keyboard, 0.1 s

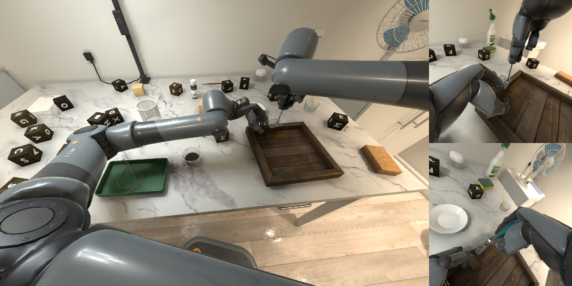R 259 310 447, -2 100 -1, 80 2 60, 1, tips 24 36 122, 25 62 126, 6 46 119, -14 43 56. L 184 377 408, 66 69 -29, -43 3 -90, 34, tips 17 -22 124, 26 -72 125, 6 -72 124, -15 -72 121. Base. Head 13 50. Camera 442, 0 76 65, 100 0 0

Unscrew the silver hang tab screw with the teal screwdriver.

R> a1 w1 e11 x1
